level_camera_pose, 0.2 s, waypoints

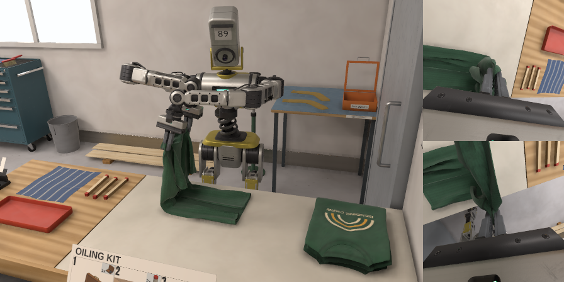R -135 625 1558, -18 98 6, -91 -19 37, 6. L -206 625 1375, -28 94 -19, -91 -19 37, 6. Base. Camera 1729, -2 40 92, 100 4 0
R466656640482598506409481537006 L448656594472594481409481537006 B500500500

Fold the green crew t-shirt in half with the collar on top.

R470657638481598506409480537004 L452657592471594482409480537005
